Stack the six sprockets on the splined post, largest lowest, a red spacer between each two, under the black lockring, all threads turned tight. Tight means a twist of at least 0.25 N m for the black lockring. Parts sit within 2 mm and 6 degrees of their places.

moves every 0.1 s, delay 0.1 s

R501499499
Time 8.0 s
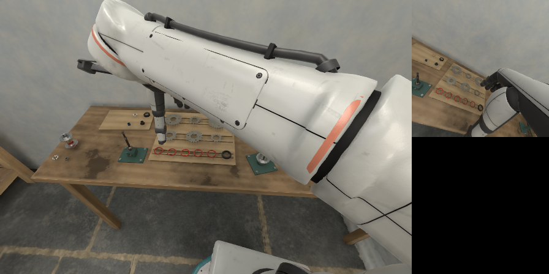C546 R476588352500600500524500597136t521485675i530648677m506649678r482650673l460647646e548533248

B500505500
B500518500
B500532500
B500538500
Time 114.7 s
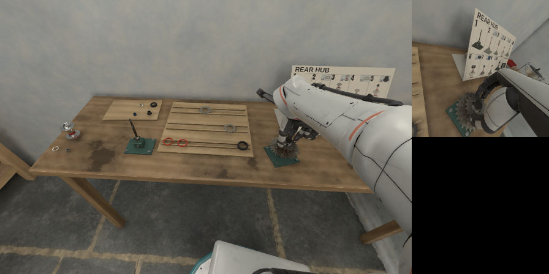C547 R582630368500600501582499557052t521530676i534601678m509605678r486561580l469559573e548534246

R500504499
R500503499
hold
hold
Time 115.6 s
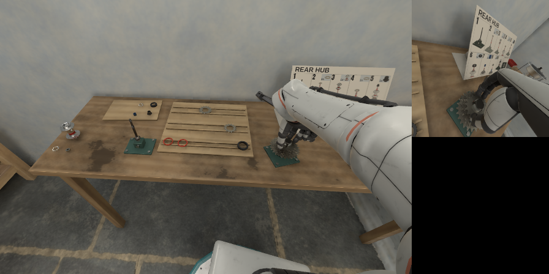C547 R582632368500600501582499557053t521530676i533603677m509606678r486558586l470556576e548534247

Rt500489500l500500504
Rt500493500i500502500r500499504l500500502
Rt500498500r500500502l501500502
Rt500501500l501500503
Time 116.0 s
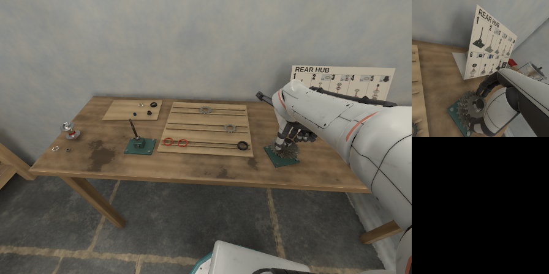C547 R582632368500600501582499557072t521518676i534612678m509612678r486557593l469556581e548534247

R500494500t500503500
R500487500
R501481499
R501480499
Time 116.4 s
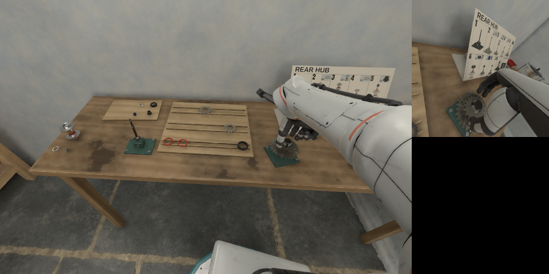C547 R582630368500600501582499557070t521520677i534612678m509612678r486557594l470556584e548534246

R501484500
R500488500
R500494499
hold
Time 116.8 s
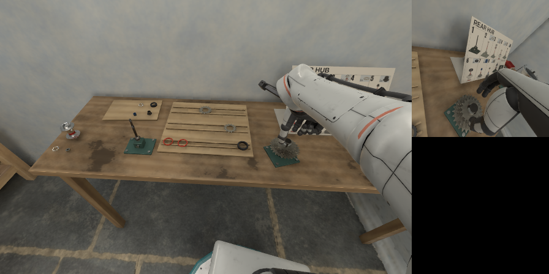C547 R582622368500600501582499557070t521521677i534612678m509612678r486557594l470556584e548534244

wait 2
Rt500496501i499505501m499493497
Rt500485502i496517502m498470482
Rt500473501i493527501m499454455
Rt501475499i492524499m501463442
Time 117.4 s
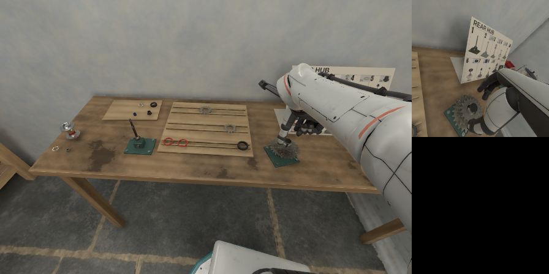C547 R582622368500600501582499557076t521510678i531625680m507589665r486557594l470556584e548534244

Rt500480497i492517496m502482456
Rm501499478
Rm500500489
Rm500500494
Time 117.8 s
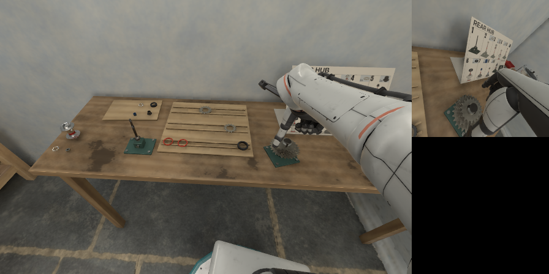C547 R582622368500600501582499557098t521485675i522647677m509563610r486557594l470556584e548534244

hold
hold
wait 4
R495496500500499500500t500511502i500495502
R487493501500497500500t500516502i500489502
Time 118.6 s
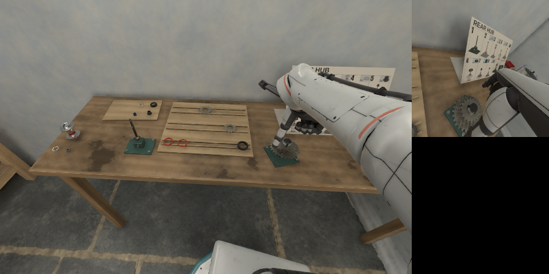C547 R582622368500600501582499557099t521485675i522648676m509562606r486557594l470556584e548534244

R476495503500495500500t500515501i500490501
R466500504500494500500t500510500i500490500
R457505504500492500500t500509500i500489500
R452507505500489500500t500511500i500488500
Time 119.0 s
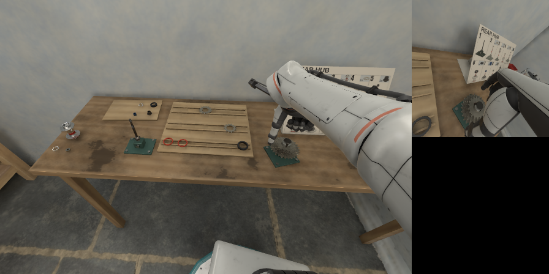C547 R572621369501600501578499562074t521503677i522635678m509562606r486557594l470556584e548534243

R449508505500487501500t500510500i500489500
R449508505500486501500t500509500i500489500
R448508505500485501500t500508499i499489497
R449508506500485501500t500508495i499489491
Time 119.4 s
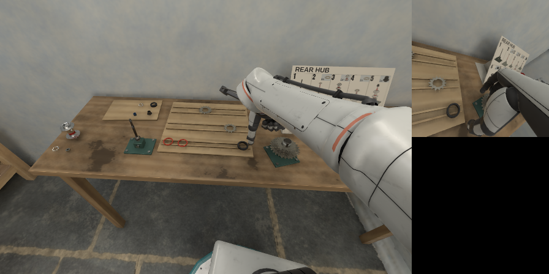C547 R550624371502600501566498575054t521515677i522620678m509562606r486557594l470556584e549534244

R450508506500485502500t500508489i500491489
R449508506500484502500t501508485i501495491
R450507505501484502500t501504493i500499499
R449507505501484502500t502512492i502489494
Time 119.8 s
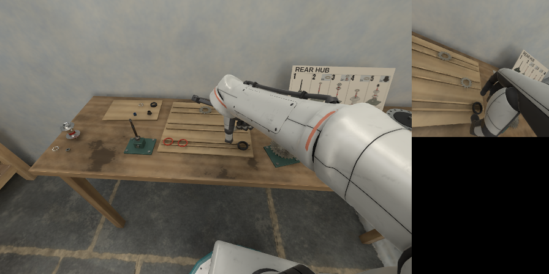C547 R528628374502600501547498588036t522527666i522606667m509562606r486557594l470556584e549534248

R449508505500485501500t501508494i502491491
R449508506500485501500t500499496i500502495
R450507506500486502500t499493501i499507501
R450508505501488502500
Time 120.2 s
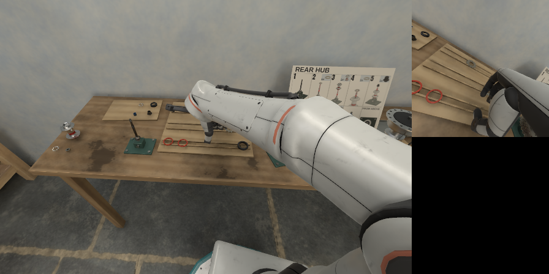C547 R505631376502600501525498597024t523535658i523599659m509562606r486557594l470556584e545534255

R452509505501489502500t499498501
R454511505500491502500
R465514504500494502500
R477517503501496502500
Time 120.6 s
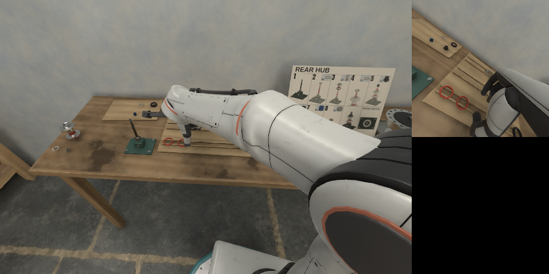C547 R483636378501600502509498600032t522529660i522604662m509562606r486557594l470556584e539536263

R489516501
R497512500500500501500
R501507500
R501502500
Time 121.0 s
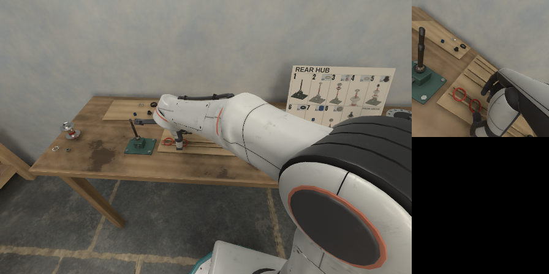C547 R476643379501600502505498600032t522529660i522604662m509562606r486557594l470556584e535537268

hold
hold
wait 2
R501506500
R501512500
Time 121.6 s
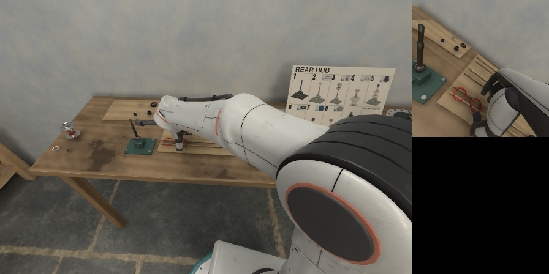C547 R476643379500600502506498600032t522529660i522604662m509562606r486557594l470556584e535537268

R502514500
R502512500
R501507499
hold
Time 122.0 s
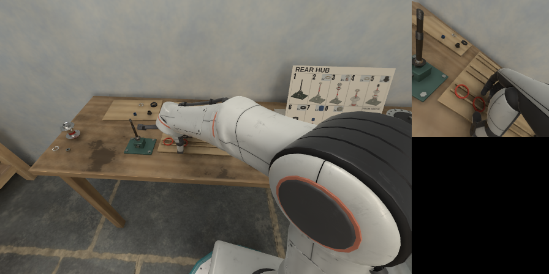C547 R477649379500600502505498600032t522529660i522604662m509562606r486557594l470556584e534538270

hold
hold
Rt501503495i501498495
Rt501505495i501495495
Rt501505496
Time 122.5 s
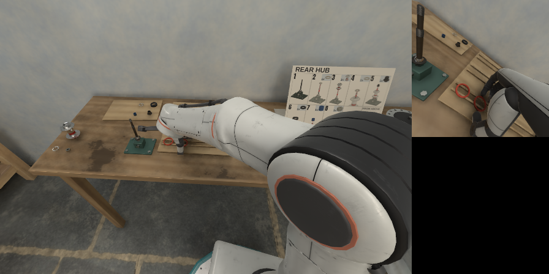C547 R477650379500600502506498600031t523530659i523603660m509562606r486557594l470556584e533538270

Ri500496499
Ri501495500
Ri501494500
Rt501503500i501495500
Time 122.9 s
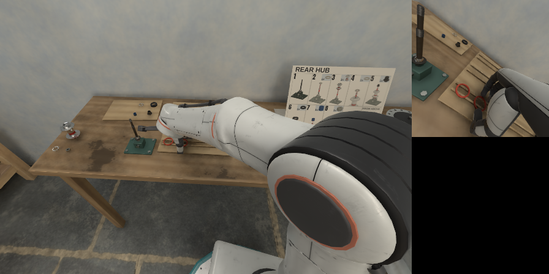C547 R477650379500600502506498600023t523535655i524597657m509562605r486557594l470556584e533538270

Rt501505500i501494500
Rt500501500i500499500
Rt500502499i500497498m500500499r500500499
Rt500505498i500495497m500500495r500500496l500500497
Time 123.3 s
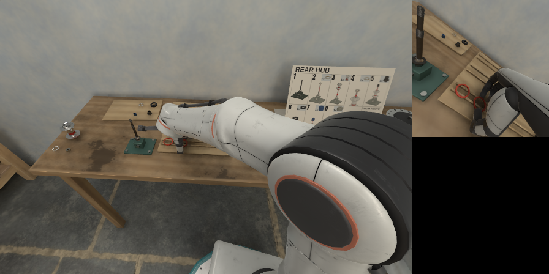C547 R477649379500600502506498600020t524536655i525593658m509562605r486557594l470556584e533538270

Rt501507498i501494497l501500496
Rt500507498m500500495r500500496l501501496
Rt500505498i501496498m500500496r500500496l501501496
Rt500503499i500497499m500500496r500500496
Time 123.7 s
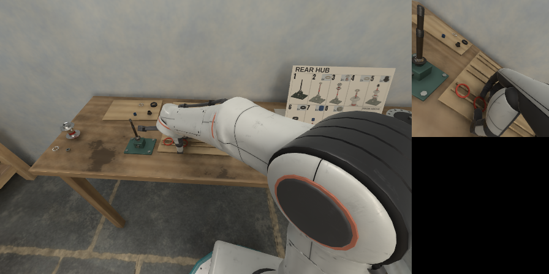C547 R477649379500600502506498600021t524536655i524593657m509562600r486557590l470556580e533538270

Rm500500496r500501496l500500497
R501498500m500501497l500501498
R501491500r499502498
R502482499
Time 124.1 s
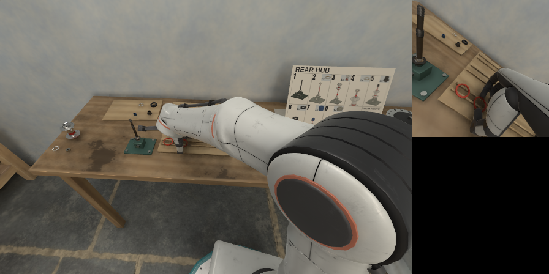C547 R477649379500600502506498600021t524536655i524593657m509562595r487557585l470557576e533538270

R510473498
R520471497
R534476495
R546483493
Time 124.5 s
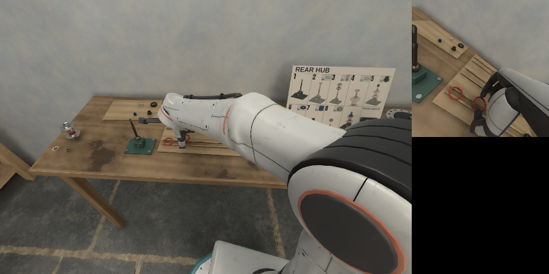C547 R481639379500600502506498600021t524536655i524593657m509563594r486558584l470558576e538536265

R552488493r500501500
R552491493t500504499r500501499
R553493493i501496498m500500498r500502498l500500499
R553494493t500505498i501495498m500500497r499501497l500501498
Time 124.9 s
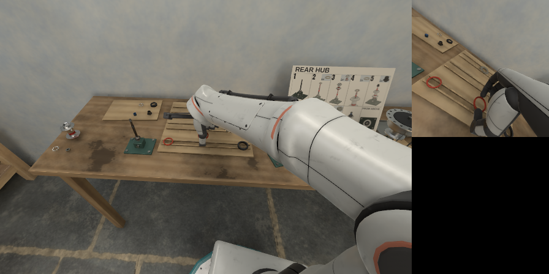C547 R502634376499600502505498600021t524536655i524593657m509563594r486559584l470558576e546534254

R554494493t501506498i501494498m500501496r499501497l500501497
R553493492r500501497
R553493492
R553493493m500500499r500501499
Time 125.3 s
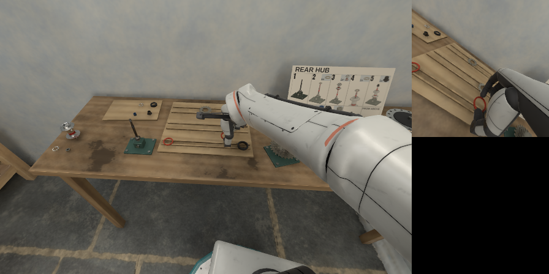C547 R525631373499600502505498600022t524536655i524593657m509564590r486560581l469559573e550534243

R554493493
R553494493
R554494492
R553494492
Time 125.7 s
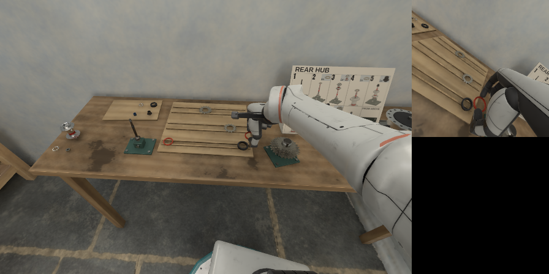C547 R548629371499600502506498600022t524536655i524593657m509564589r486561580l469559573e548535237

R552494493
R550496494
R543499494
R534503495
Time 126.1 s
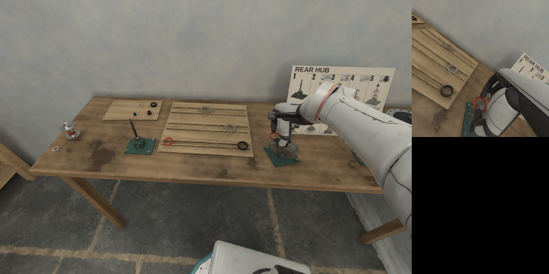C547 R571626368499600502506498600022t524536655i524593657m509564589r486561580l469559573e545535239

R520508497
R509509498
R502507499
Rt500505498i501496498
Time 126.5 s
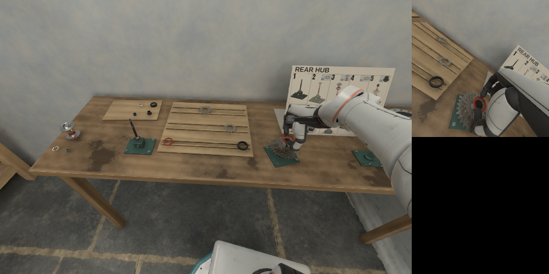C547 R581629367499600502506498600022t524536655i524593657m509564589r486561580l469559573e545535242

R500501500500500500500t499503499i500497499m500500501r500500501l501500501
Rm500499503r500499502l501499502
Rt500503499m500499504r500499503
Rl501499502
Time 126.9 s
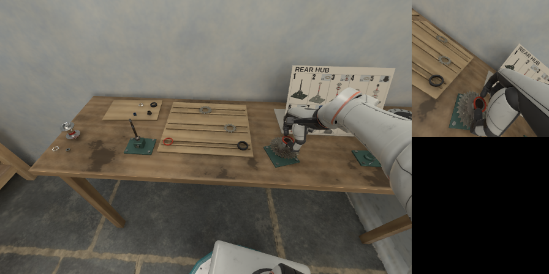C547 R581630367500600502506498600021t523536655i524593657m509563591r486560581l469559574e545534242

hold
R501501501
R503502502m500500502r500500501l500500501
R503503502
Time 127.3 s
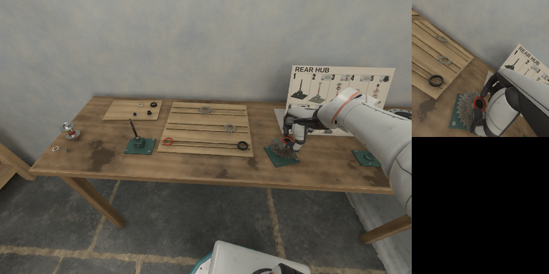C547 R581630367500600502506498600021t523536655i524593657m509563593r486560583l470558576e545534243

R502504502
R501505501
R500505500
R500505499
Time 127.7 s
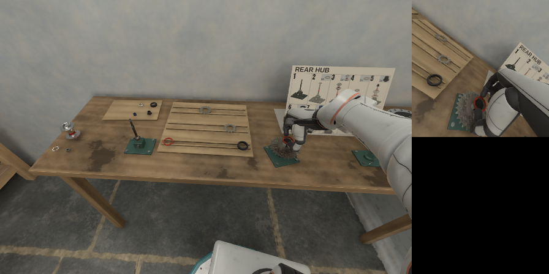C547 R582632368500600502506498600021t523536655i524593657m509563595r486560584l469558576e546534244

R500505499
R500505499
R500505499
R501505500
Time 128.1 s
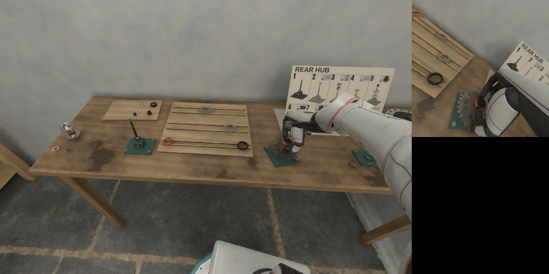C547 R582634368500600502506498600021t523536655i524593657m509563595r486560584l469558576e547534245

R501504500
R500503499
hold
hold
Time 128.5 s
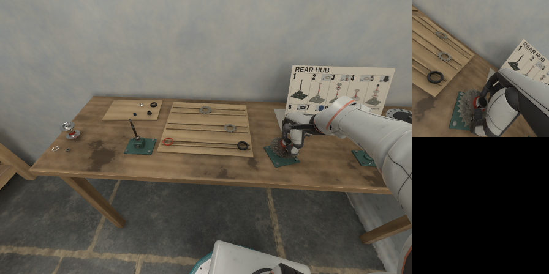C547 R582637368500600502506498600021t523536655i524593657m509563595r486560584l469558576e547534246

hold
Rt500502500i500499500
Rt500499500i500499500
Ri500501500
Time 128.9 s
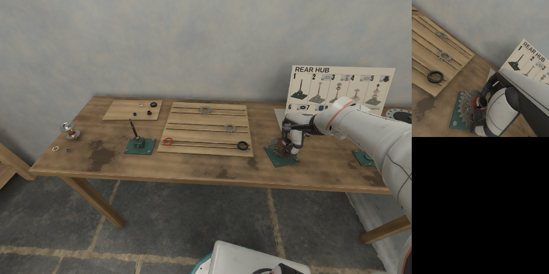C547 R582637368500600502506498600021t523536655i524593657m509563595r486560584l469558576e547534246

Rt500498500i500502500
Rt500497500i500503500
Rt500497500i499506500m500499505r500498504l501498503
Rt500499500m500499507r500497505l501498504
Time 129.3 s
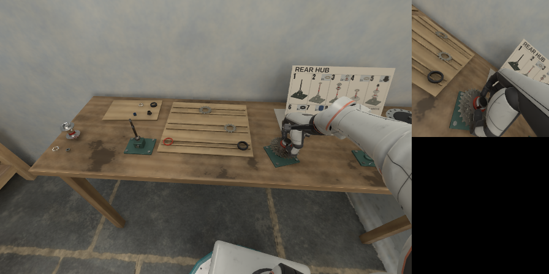C547 R582637368500600502506498600025t523533655i524596657m509563595r486559584l469558577e547534246

Rm500499507r500497505l501498504
Rm500500505r500500503
Rr500500503l500500503
R500495500r500500503
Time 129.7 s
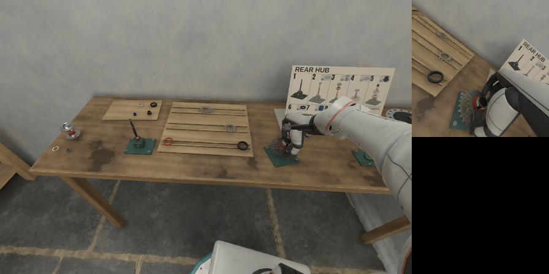C547 R582637368500600502506498600027t523533655i523600657m509561603r486556590l470555581e547534246

R500487500m500500501l500500502
R500478499r500501502l501500502
R501470499
R501471500
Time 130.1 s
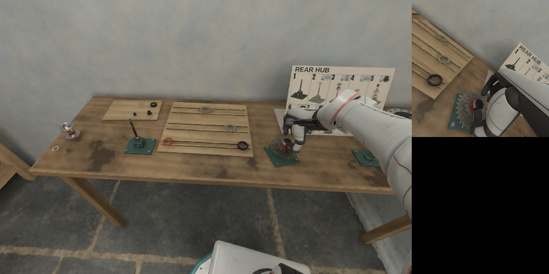C547 R582630368500600502506498600027t523533655i523600657m509562605r486557593l470555584e546534244

R500478500
R500486500
hold
hold
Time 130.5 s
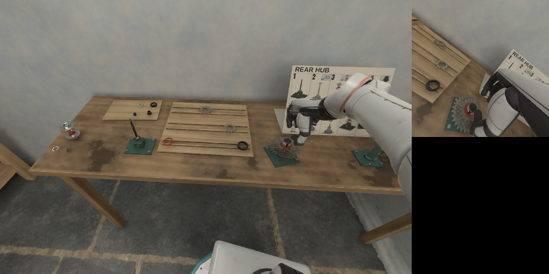C547 R582621368500600502506498600027t523533655i523600657m509562605r486557594l470555585e545535241

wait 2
Rt500500501i500502502m500500501
Rt501493511i500512513m499501516
Rt501476521i503529521m498520549
Rt502460518i504540515m499552564
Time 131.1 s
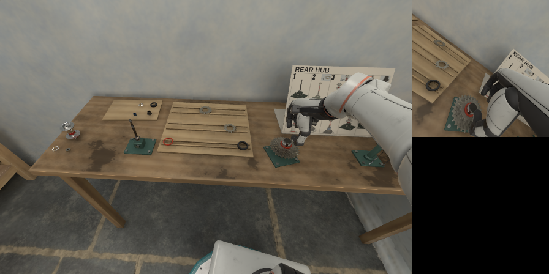C547 R582622368500600502506498600031t523531659i523605663m508561610r486557594l470555585e545535241

Rt500462507i507531504m501581549
Rt497477499i505511500m502566520
Rt497491499i506504500m502531502
Ri504503500m501510500
